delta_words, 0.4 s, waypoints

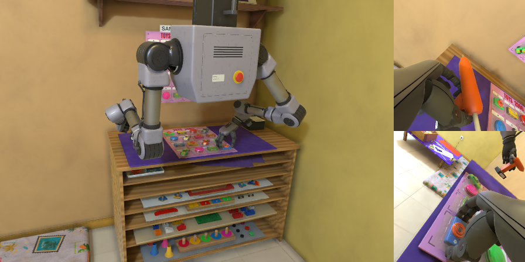R 190 596 1490, 0 100 0, -94 0 -35, 56, tips 15 11 124, 24 81 125, 5 82 125, -12 43 56, -28 40 50. L -312 481 1454, 67 47 58, 74 -35 -57, 28, tips 15 -16 125, 23 -74 126, 5 -45 63, -12 -43 56, -28 -40 50. Base. Camera 1357, 1 32 95, 100 -4 0

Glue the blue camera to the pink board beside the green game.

R right 0 tipaway 0 open 5t500497500i500503500m500504500r500500500l500500500 L up 1 close 15t503486498i498516496m500500500r500500500l500500500 B500500500
